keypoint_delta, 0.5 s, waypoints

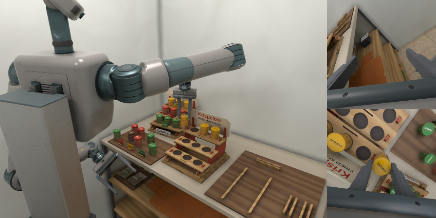R 109 529 1166, 0 100 1, -96 0 27, 47. L -216 760 891, 77 44 -47, -64 50 -58, 128. Base. Camera 1629, -1 38 92, 100 2 0

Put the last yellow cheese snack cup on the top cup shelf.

R559511476498499513503500485 L500500500500500500500500500 B500500500
